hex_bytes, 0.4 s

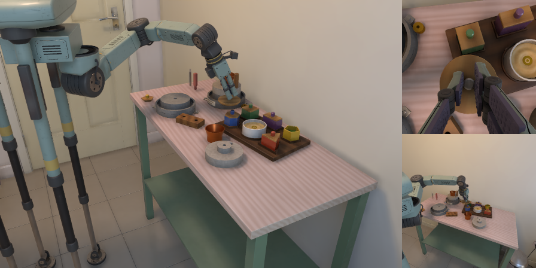R 113 505 1257, 41 90 16, 35 0 -94, 15. Base. Camera 650, 0 48 88, 100 0 0

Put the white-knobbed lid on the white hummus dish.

93BC5B9227D7802863EBD800800800
